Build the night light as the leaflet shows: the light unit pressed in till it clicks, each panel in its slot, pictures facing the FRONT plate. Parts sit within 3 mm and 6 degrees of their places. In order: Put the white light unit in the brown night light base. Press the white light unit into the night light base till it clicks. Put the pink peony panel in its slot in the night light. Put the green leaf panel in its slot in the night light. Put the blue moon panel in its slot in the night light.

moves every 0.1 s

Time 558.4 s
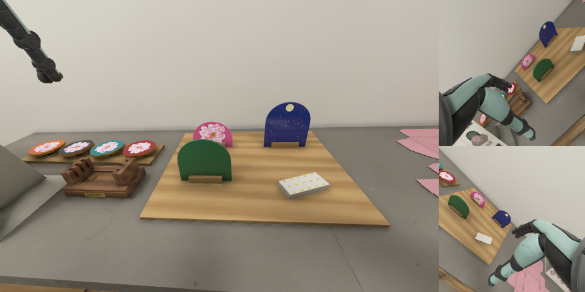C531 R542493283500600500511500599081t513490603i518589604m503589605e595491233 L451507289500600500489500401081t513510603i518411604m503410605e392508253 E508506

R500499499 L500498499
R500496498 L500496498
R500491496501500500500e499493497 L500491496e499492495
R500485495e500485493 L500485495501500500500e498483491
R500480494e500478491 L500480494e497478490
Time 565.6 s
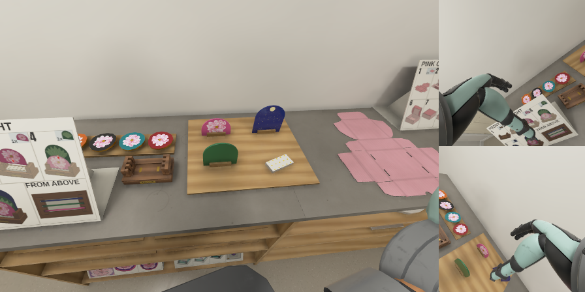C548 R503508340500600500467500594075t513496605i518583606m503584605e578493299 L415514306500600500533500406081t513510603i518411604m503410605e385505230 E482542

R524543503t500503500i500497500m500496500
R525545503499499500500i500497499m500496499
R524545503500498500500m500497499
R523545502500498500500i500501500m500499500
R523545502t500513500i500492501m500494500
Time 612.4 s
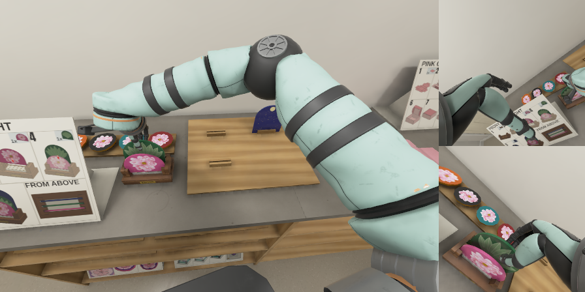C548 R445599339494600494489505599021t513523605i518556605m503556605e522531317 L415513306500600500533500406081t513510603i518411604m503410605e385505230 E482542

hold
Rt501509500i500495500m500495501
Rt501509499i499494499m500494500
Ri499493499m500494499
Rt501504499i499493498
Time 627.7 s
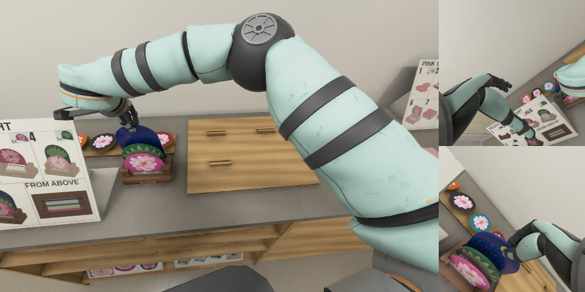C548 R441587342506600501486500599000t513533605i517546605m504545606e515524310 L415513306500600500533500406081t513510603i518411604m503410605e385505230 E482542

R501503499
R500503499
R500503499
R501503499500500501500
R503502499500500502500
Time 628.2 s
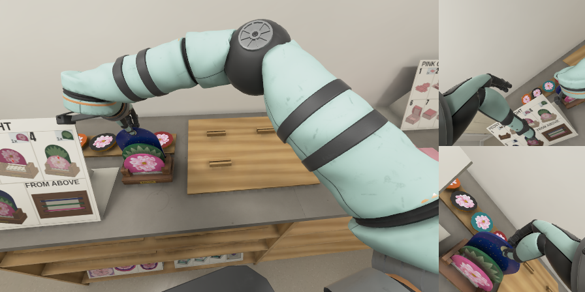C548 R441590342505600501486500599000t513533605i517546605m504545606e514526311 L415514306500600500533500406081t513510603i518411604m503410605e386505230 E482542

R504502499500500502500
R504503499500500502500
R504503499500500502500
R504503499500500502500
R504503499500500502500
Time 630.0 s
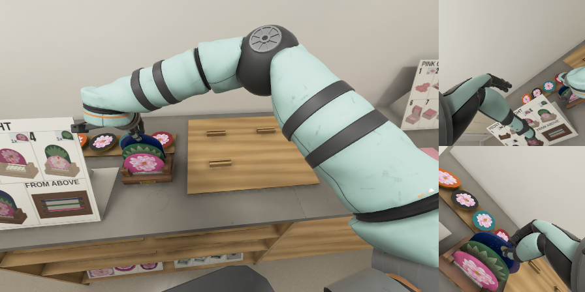C548 R443595342499600502485498599000t513533605i517546605m504545606e518528314 L415514306500600500533500406081t513510603i518411604m503410605e386505230 E482542

R502498500t499504499i500496499m499500500
Rt499502499i500498499
R502498499501500500500t500501500i500500499m500499500
R502497499t500500499i500501500m501500500
R502494499t500499500i500502500m501501500
R502488499t500498499i500502500m501502499e502499501
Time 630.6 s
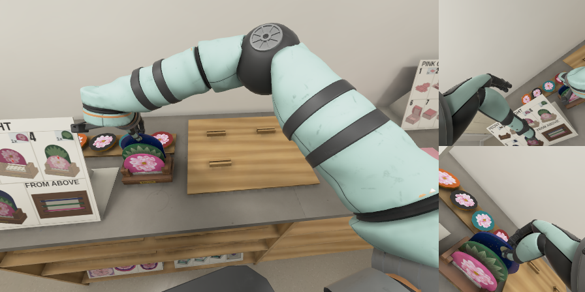C548 R443594342500600502485498599004t513531605i517548605m504547606e519527314 L415514306500600500533500406081t513510603i518411604m503410605e386505230 E482542

R502480499t500497500i500503500m500504499
R502469497t500491500i500509501m500509500
R503460493t500487500i500515501m499513500
R505457488t500483500i500518500m499516500
R507459485t500482500i500519500m500517500
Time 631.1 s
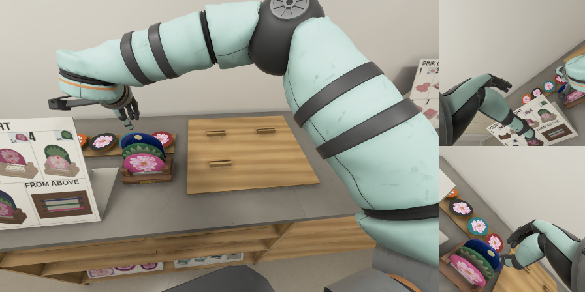C548 R444577339499600503485497599030t513518605i517562605m504560605e522517311 L415513306500600500533500406081t513510603i518411604m503410605e386505229 E482542

R506469486t500484500i501515500m500516500
R505479489i501508500
R503489495
hold
hold
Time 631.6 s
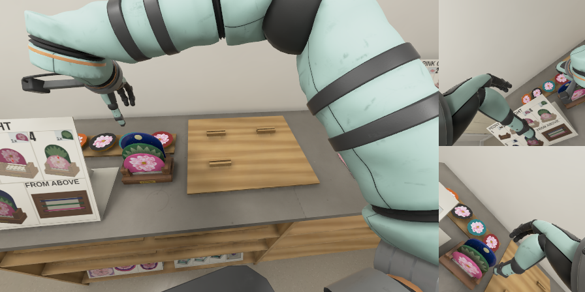C548 R446568335499600502485497599061t513503605i518576605m504576605e524511309 L415513306500600500533500406081t513510603i518411604m503410605e385505230 E482542

hold
R502498498
hold
hold
hold
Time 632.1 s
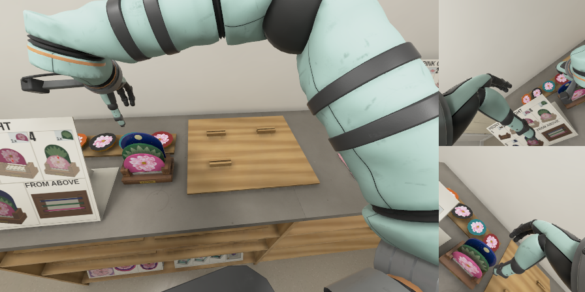C548 R446568335500600502486498599061t513502605i518576605m504576605e524511309 L415513306500600500533500406081t513510603i518411604m503410605e385505230 E482542

hold
hold
hold
hold
hold
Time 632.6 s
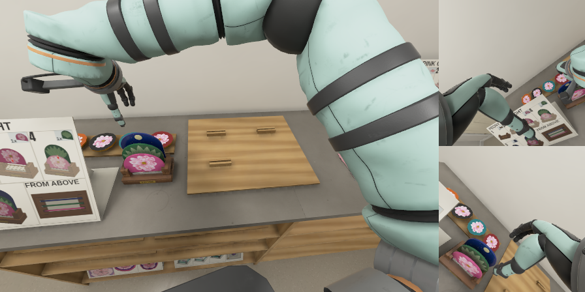C548 R446568335500600502486498599061t513502605i518576605m504576605e524511309 L415513306500600500533500406081t513510603i518411604m503410605e386505230 E482542

hold
hold
hold
hold
hold
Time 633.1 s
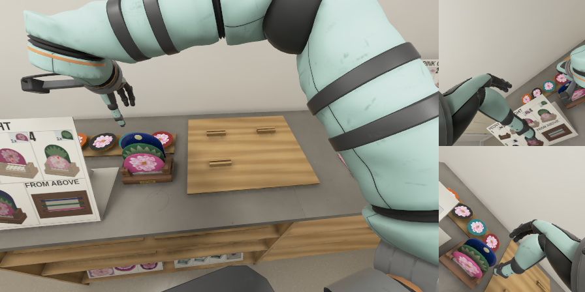C548 R446568335500600502486498599061t513502605i518576605m504576605e524511309 L415513306500600500533500406081t513510603i518411604m503410605e386505230 E482542

done
